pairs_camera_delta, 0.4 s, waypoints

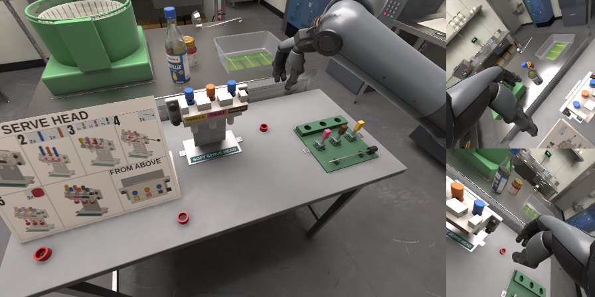R 160 -176 537, -2 65 76, -35 -72 60, 22, tips 17 28 123, 25 67 124, 6 67 124, -13 40 66. L -194 -297 344, 0 65 76, 0 76 -65, 96, tips 17 13 122, 29 -106 123, 6 -107 125, -18 -107 121. Base. Head 0 50. Camera 553, 0 -65 -76

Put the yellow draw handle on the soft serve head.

R: position x=+155 y=+26 z=+54 rotation rx=-0.1 ry=-0.3 rz=-0.4 grip=+3 thumb thumb_x=+0 thumb_y=-2 thumb_z=+1 index index_x=+0 index_y=+1 index_z=+0 middle middle_x=+0 middle_y=+1 middle_z=+0 ring ring_x=+0 ring_y=+0 ring_z=+1 | L: position x=+0 y=+0 z=+0 | base forward=+0 left=+0 turn_left=+0.0
